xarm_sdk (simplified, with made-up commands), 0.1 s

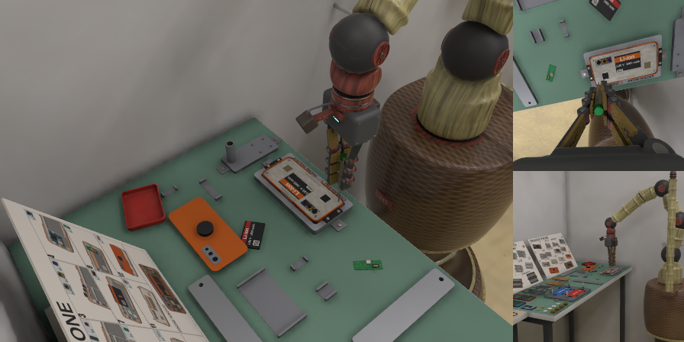R 432 81 941, -1 0 -100, -6 -100 0, 10. Base. Camera 843 512 1567, -33 -61 -72, -86 51 -4
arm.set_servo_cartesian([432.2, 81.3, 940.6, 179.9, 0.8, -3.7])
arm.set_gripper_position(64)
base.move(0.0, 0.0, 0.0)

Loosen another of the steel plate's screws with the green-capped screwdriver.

arm.set_servo_cartesian([433.2, 80.9, 945.9, 179.8, 0.9, -5.7])
arm.set_gripper_position(0)
base.move(0.1, -0.2, 0.0)
